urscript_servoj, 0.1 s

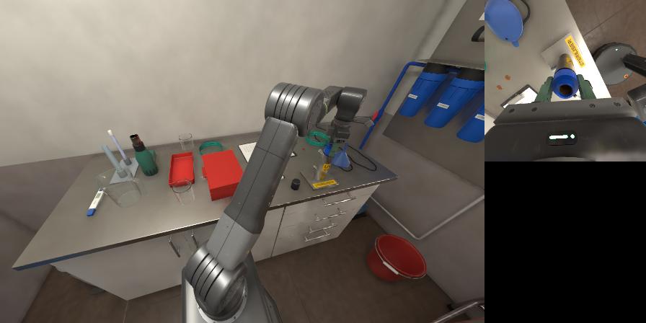R joints 56 47 44 0 89 -117, 364 -571 187, 0 -1 -100, -87 49 0, 46. Torso joints 459. Base. Camera -88 -29 610, 74 -21 -64, -28 -96 0
servoj([0.9761, 0.8203, 0.7696, -0.0060, 1.5460, -2.0338])
rq_move(147)
set_torso([0.459])
set_base([0.000, 0.000, 0.0000])

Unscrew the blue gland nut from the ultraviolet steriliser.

servoj([0.9754, 0.8184, 0.7710, 0.0013, 1.5526, -2.4783])
rq_move(171)
set_base([0.000, 0.000, 0.0001])
